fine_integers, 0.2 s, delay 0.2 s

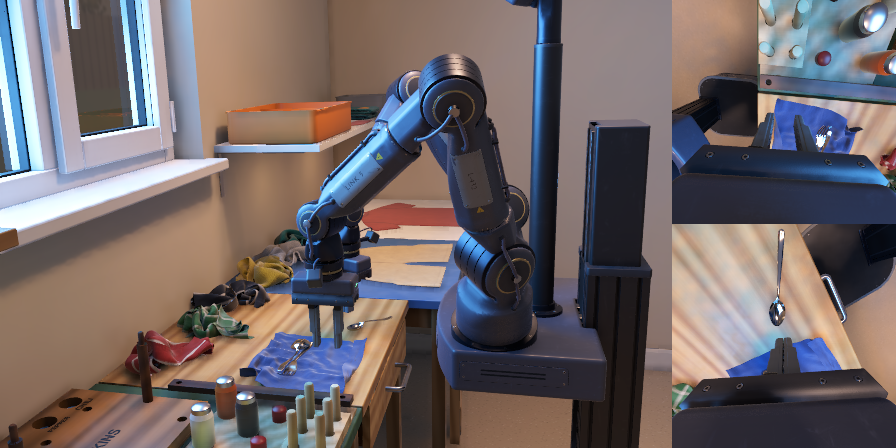R 385 -14 831, 0 -1 -100, -88 47 0, 0. L 348 291 882, 0 0 -100, 100 0 0, 28. Base. Camera 41 1355 1353, 25 -94 -23, -97 -25 -4
38523,-1364,83140,16172,-26856,62,15,34802,29057,88166,22149,22246,-51,2848,0,0,0

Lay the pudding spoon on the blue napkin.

36451,-5730,82016,14846,-27679,14,2257,34788,29035,88180,22151,22247,-47,2848,5,-4,-2
